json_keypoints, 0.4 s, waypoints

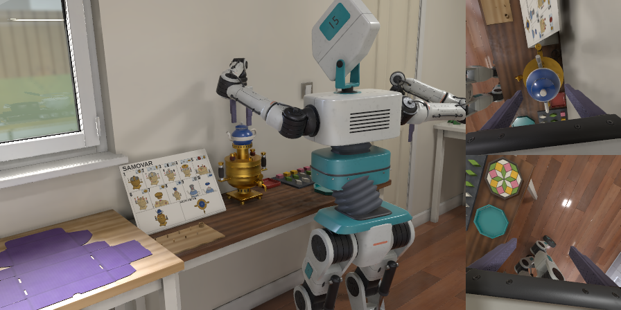R 220 -360 299, 0 0 -100, -85 -53 0, 128. L 551 237 378, 0 0 -100, 96 27 0, 102. Base. Camera -1276 957 730, 91 -33 -25, -35 -93 -4
{"right": {"points": [220.2, -360.0, 418.6, 283.2, -320.5, 298.9, 157.7, -398.9, 298.4]}, "left": {"points": [551.2, 237.1, 498.5, 609.7, 254.1, 378.4, 492.3, 220.5, 378.5]}, "base": [0.0, 0.0, 0.000]}

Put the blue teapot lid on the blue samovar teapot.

{"right": {"points": [220.0, -359.9, 418.5, 283.1, -320.3, 298.8, 157.5, -398.7, 298.2]}, "left": {"points": [550.8, 236.8, 500.0, 621.9, 257.2, 379.9, 479.6, 216.6, 380.0]}}
